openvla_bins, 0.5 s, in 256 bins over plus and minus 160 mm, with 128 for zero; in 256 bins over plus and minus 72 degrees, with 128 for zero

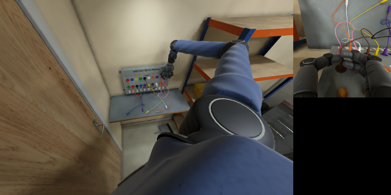R 220 -219 1115, -9 64 77, -98 8 -18, 0, tips 0 -11 158, 15 5 158, -15 13 161. Base. Head -44 46. Camera 915, 0 -69 -73

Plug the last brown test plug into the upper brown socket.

126 122 133 128 128 128 0 128 129 127 128 126 127 128 127 127 128 128 128 128 128
